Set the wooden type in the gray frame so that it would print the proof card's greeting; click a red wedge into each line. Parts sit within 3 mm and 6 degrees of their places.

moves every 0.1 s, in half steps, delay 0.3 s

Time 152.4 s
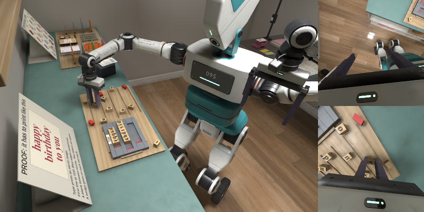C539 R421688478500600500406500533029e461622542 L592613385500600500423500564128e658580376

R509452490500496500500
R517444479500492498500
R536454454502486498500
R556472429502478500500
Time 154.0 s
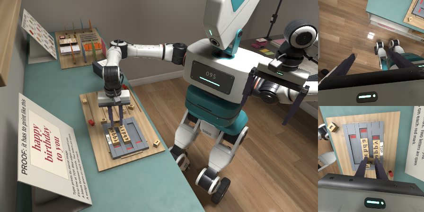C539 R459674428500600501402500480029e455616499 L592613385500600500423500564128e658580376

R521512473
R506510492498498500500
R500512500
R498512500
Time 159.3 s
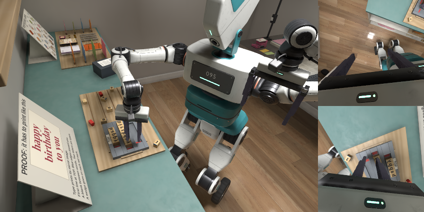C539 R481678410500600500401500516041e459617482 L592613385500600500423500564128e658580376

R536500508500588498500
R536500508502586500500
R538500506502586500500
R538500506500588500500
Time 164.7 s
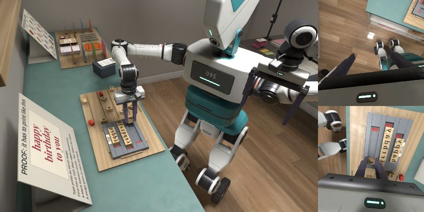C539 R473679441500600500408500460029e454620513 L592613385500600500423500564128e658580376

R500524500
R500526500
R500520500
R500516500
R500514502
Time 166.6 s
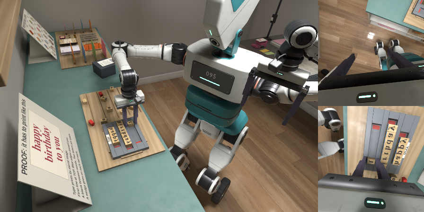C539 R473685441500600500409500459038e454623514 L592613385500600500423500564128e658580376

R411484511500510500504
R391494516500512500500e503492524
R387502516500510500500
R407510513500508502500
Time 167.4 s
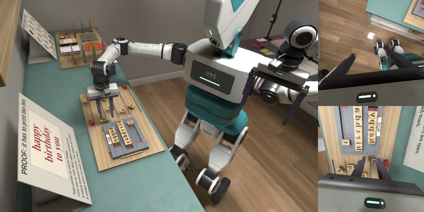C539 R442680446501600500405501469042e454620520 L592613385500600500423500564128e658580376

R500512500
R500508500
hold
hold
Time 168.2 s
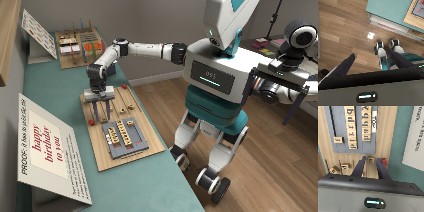C539 R439684446500600500405500470042e454622520 L592613385500600500423500564128e658580376

R500500500500500500467
R500498500
R500484500
R502468498
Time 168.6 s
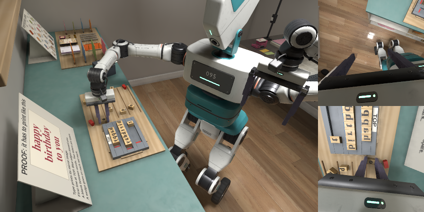C539 R439688447500600500405500469029e454623520 L592613385500600500423500564128e658580376

R512454497
R528450491500498500500
R563458483500494500500
R597474475502492500500
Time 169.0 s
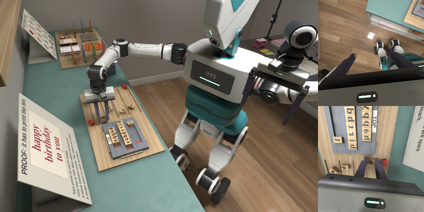C539 R440683446500600500405500470029e454622520 L592613385500600500423500564128e658580376

R618488468502490500500e498490464
R622498466500490498500e498492458
R600506473500492498500e500494458
R571510480500494498500
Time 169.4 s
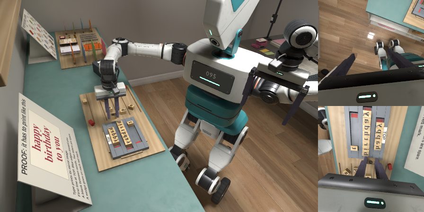C539 R456675442499600500406499465029e454620517 L592613385500600500423500564128e658580376

R539510488
R514508497
R502510500
R500512500
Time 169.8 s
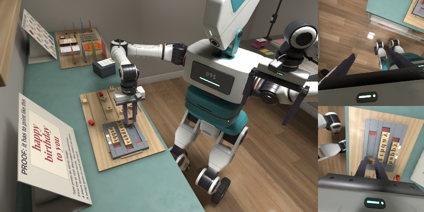C539 R474676436499600500408499460029e454618508 L592613385500600500423500564128e658581376

R500508500
hold
hold
R500512500500498500500
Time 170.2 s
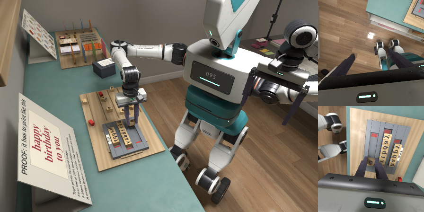C539 R476678436500600500408500460029e454619507 L592613385500600500423500564128e658581376

R500524500
R500526500
R500522500
R500518500
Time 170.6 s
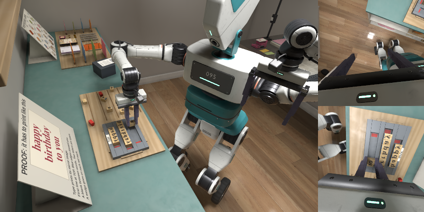C539 R476680436500600500409500459029e454620507 L592613385500600500423500564128e658581376

R500514502
R498508504
R498504504500500500510
R498500502500500500509
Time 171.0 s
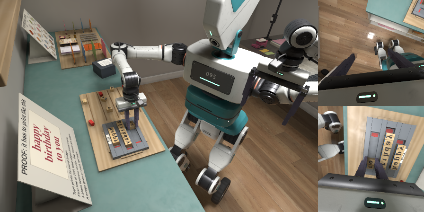C539 R476685436500600500409500459029e454622508 L592613385500600500423500564128e658581376

hold
R500500500
hold
hold
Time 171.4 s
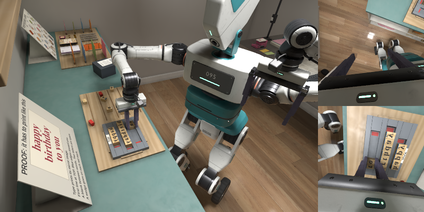C539 R475686437500600500409500459037e454622508 L592613385500600500423500564128e658581376

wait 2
R500490500
R498478502
R490468507500504500500
R479464515500512498500
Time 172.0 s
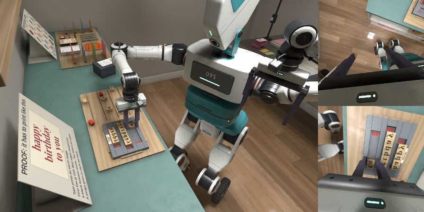C539 R475686437500600500409500459038e454622508 L592613385500600500423500564128e658581376

R452470532500528498500
R425482548500544500503
R409492559500554500500
R401498565500558500500
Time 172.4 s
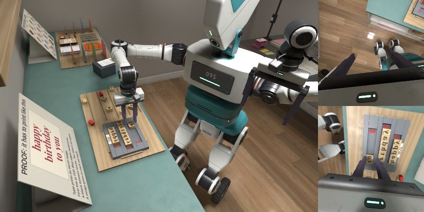C539 R472679439500600500406500465038e454620511 L592613385500600500423500564128e658581376

R398500567502558500500
R398500567502558502500
R400500567500558502500e514496547
R398500567500558502500e510494535
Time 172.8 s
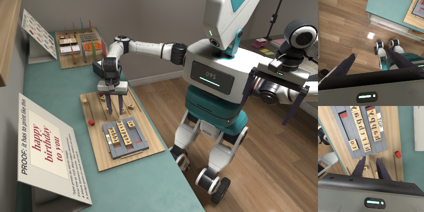C539 R452677453501600500400501506041e455620525 L592613385500600500423500564128e658581376

R399500565500560502500e509498526
R399502565500560500500e505500514
R401502565502558500500
R405504561502554502500
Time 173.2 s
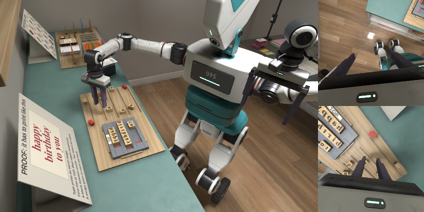C539 R429677468500600500413501549041e458620536 L592613385500600500423500564128e658580376

R423512548502544504500
R446520535500530502500
R471520517500516502500
R490518505
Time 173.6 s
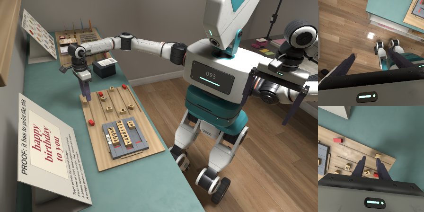C539 R409678482501600500441501581041e459620537 L592613385500600500423500564128e658581376

R498514500
R500512500
R500508500
hold
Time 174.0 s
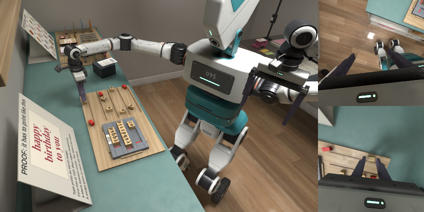C539 R403682485501600500450501587041e458621536 L592613385500600500423500564128e658581376

hold
R500516500
R500532500500502500460
R500524500
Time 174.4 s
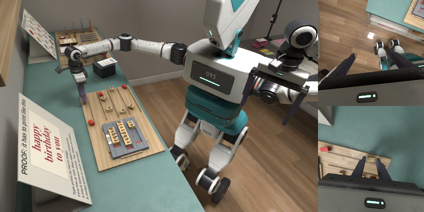C539 R403683485500600500450500587041e458621536 L592613385500600500423500564128e658581376

R500508500500500500500
hold
hold
hold
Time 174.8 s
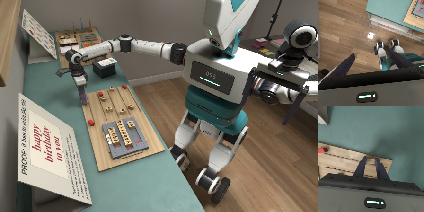C539 R403688485500600500451500587030e458622536 L592613385500600500423500564128e658581376

R500496500
R500484500
R502468498
R510452493500494500500
R523444483500486500500
R550454465500472500500
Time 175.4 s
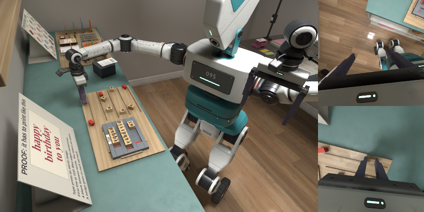C539 R403686486500600500450500587029e458622537 L592613385500600500423500564128e658581376

R577472446502458500500
R593488435502448498500
R602496427500442498500e497496488
R606500425500440498500e493492478
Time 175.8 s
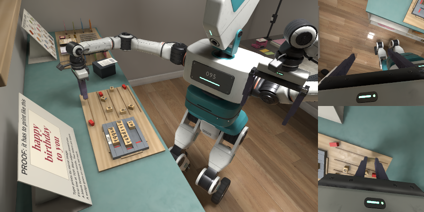C539 R409676481499600499441500580029e459620537 L592613385500600500423500564128e658581376

R608500425500442498500
R606502423500442496500
R606502423500440496500
R606502425498440498500
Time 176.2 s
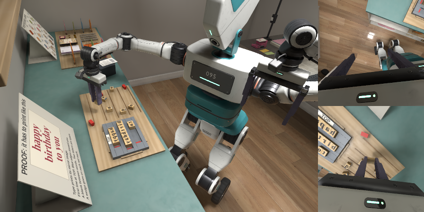C539 R430674466499600501413499549029e458619535 L592613385500600500423500564128e658580376

R606500425498442498500e491490433
R604500427500442498500e494488420
R598502431500446500500e498496414
R579508444498456498500
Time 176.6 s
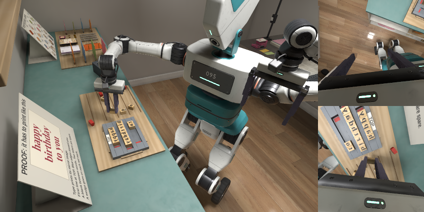C539 R453674449499600500400499506029e455619523 L592613385500600500423500564128e658580376

R554514461498468498500
R529514479498484498500
R510510493
R502510498500500500500
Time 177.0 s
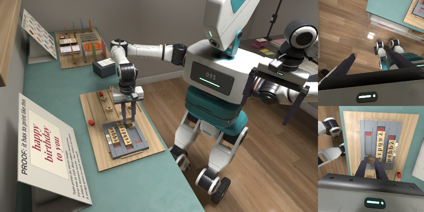C539 R474675434499600501406500467029e454618506 L592613385500600500423500564128e657581377

R500512500
R498510500
hold
hold
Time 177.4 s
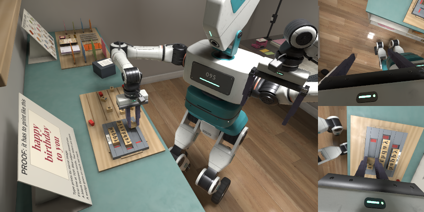C539 R478678431500600500408500460029e454619502 L592613385500600500423500564128e657581377

hold
R498510500
R498522502
R498526502
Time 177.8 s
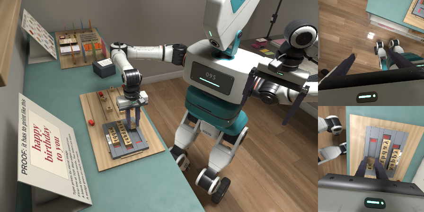C539 R478679431500600500408500460029e454619502 L592613385500600500423500564128e657581377

R500522500
R500518500
R500514502
R498510504
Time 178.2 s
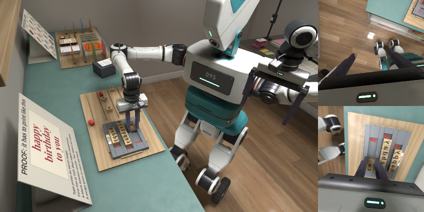C539 R477683432500600500408500460029e454621503 L592613385500600500423500564128e657581377

R498504504500498500510
R498502502500498500509
hold
hold
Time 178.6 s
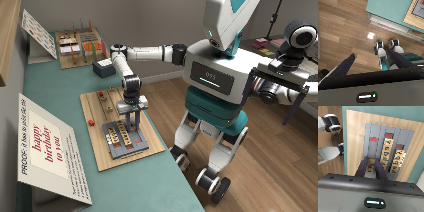C539 R477686432500600500408500460029e454622503 L592613385500600500423500564128e657581377

hold
hold
hold
hold
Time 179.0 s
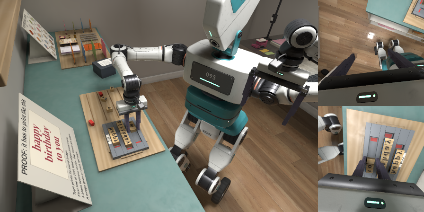C539 R477686432500600500409500459038e454623504 L592613385500600500423500564128e657581377

R500490500
R500478502500502500500
R493468510500504500500
R483464521500508500500
R462470546500518500500
R442482571500528500503
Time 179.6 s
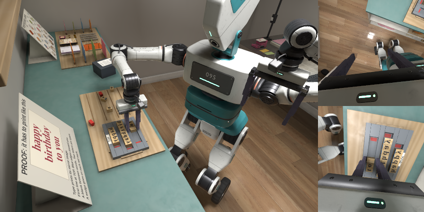C539 R477684432500600500408500460038e454622504 L592613385500600500423500564128e657581377

R427490586500534500500
R421496594500538500500
R419500596502538500500
R419502596502538500500
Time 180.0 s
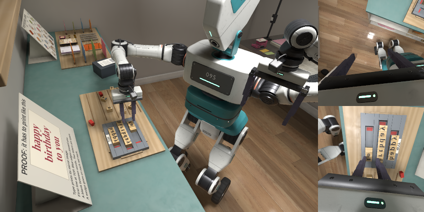C539 R469677442500600500404500472038e454620515 L592613385500600500423500564128e657581377

R421502596502538500500
R421500598502538500500
R421502596500538502500
R425506590500536502500
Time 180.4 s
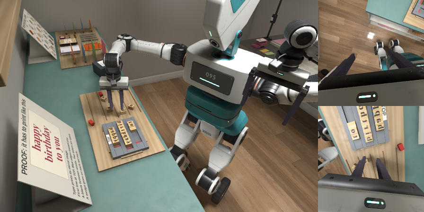C539 R454677460500600500400500497041e459621537 L592613385500600500423500564128e657581377

R440512571502530500500
R457518550502520500500
R477520527502510502500
R491518510500504502500
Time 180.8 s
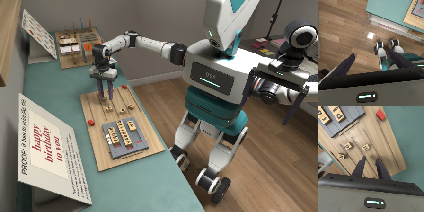C539 R435678484500600499404500529041e466622552 L592613385500600500423500564128e657581377

R498514502
R500512500
hold
R500504500
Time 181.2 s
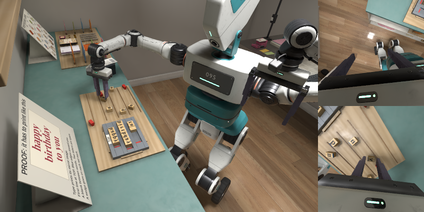C539 R429682491500600500408500538041e468622555 L592613385500600500423500564128e657581377

hold
R500500500
R500502500
R500516500
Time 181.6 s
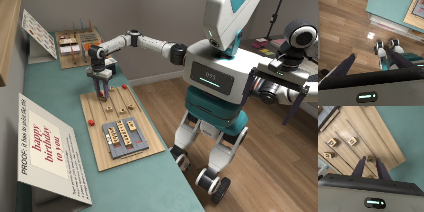C539 R429683491500600500408500538041e468622555 L592613385500600500423500564128e657581377

R500530500500500500460
R500522500
hold
R500500500
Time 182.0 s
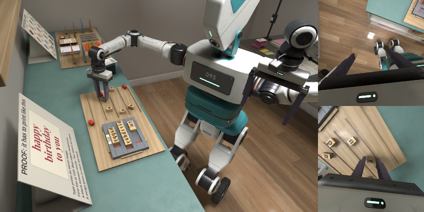C539 R429686491500600500408500538041e468623556 L592613385500600500423500564128e657581377

hold
hold
R500498500
R500484500
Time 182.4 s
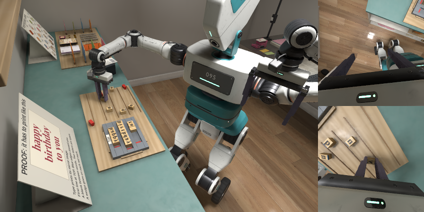C539 R429688492500600500408500538029e469623556 L592613385500600500423500564128e657581377

R500468498
R507452490500496500500
R515444481502492500500
R534454458502484500500
R553472435500476498500
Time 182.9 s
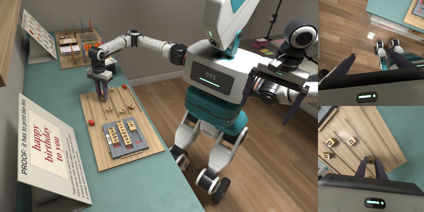C539 R429684491500600499408500538029e468622556 L592613385500600500423500564128e657581377

R564488419500472498500e474490453 Le500500500
R569496413500470500500
R573498410500468500500
R573502410500466498500
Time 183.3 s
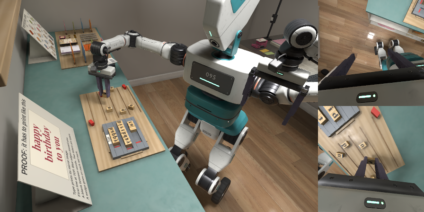C539 R436675482500600500404500527029e465622550 L592613385500600500423500564128e657581377

R571500412498468498500
R573500412498468500500
R573500410498468500500
R573500410500468498500e489488401
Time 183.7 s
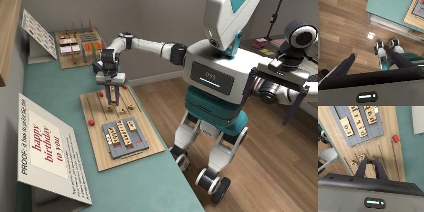C539 R451674463500600501400500503029e458620536 L592613385500600500423500564128e657581377

R571502412500468498500
R566504417498470500500
R554508433498476500500
R537510452498482500500
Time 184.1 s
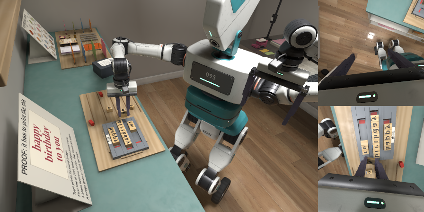C539 R467674443500600501402500479029e454619515 L592613385500600500423500564128e657581377

R519512475
R508512492
R502512498
R498512500
